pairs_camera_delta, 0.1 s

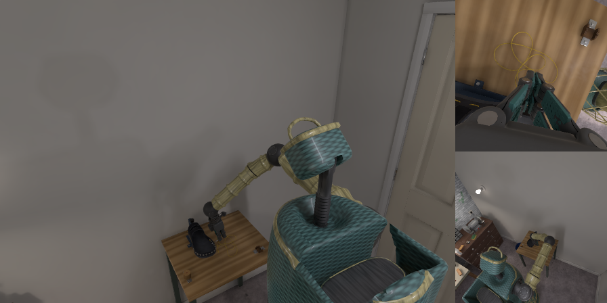R -36 505 1692, 24 81 54, 52 36 -77, 1. Camera 1313, -5 -89 -45

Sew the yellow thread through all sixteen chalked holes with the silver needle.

position x=-4 y=+2 z=-1 rotation rx=-0.3 ry=-0.1 rz=+0.3 grip=-1
